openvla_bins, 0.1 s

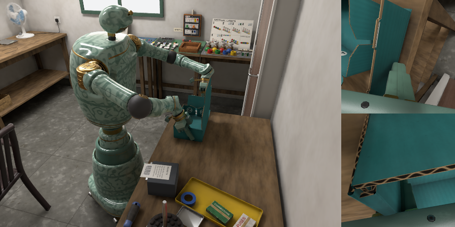R 111 120 1255, 50 80 33, 28 -51 82, 9. L 193 -62 1508, -16 98 -8, 21 12 97, 0. Base. Camera 794, 0 -85 -53

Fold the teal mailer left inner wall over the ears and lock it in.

128 128 128 128 128 128 0 128 128 128 128 128 128 3 128 128 128
